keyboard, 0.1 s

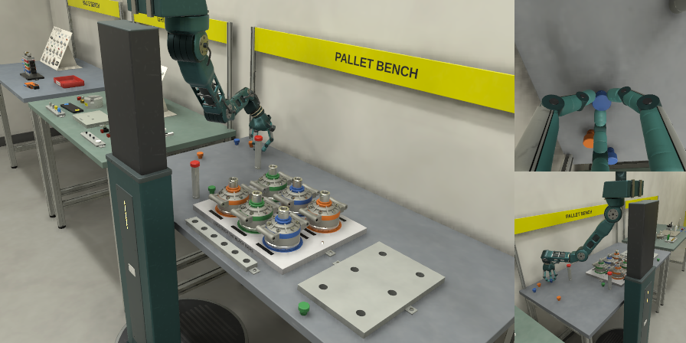R 29 753 1914, 0 100 0, -100 0 -6, 22, tips 0 -17 152, 17 10 152, -19 11 152. Base. Camera 764, 1 41 91, 100 -2 0

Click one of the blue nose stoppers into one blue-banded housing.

> r9 x14
